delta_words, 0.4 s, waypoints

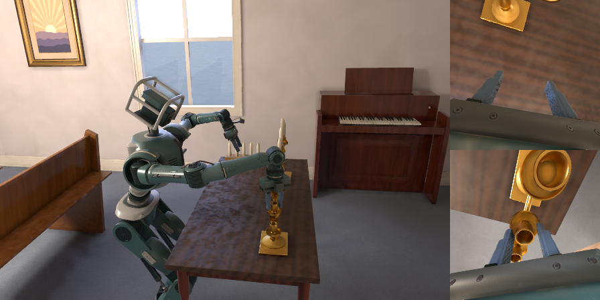R 173 687 1236, 0 100 0, 95 0 32, 39. L 59 694 1947, 41 91 -8, -18 -1 -98, 73. Base. Camera 930, -1 34 94, 100 3 0

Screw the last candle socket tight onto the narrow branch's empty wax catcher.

R right 0 tipaway 0 close 39 B500500500
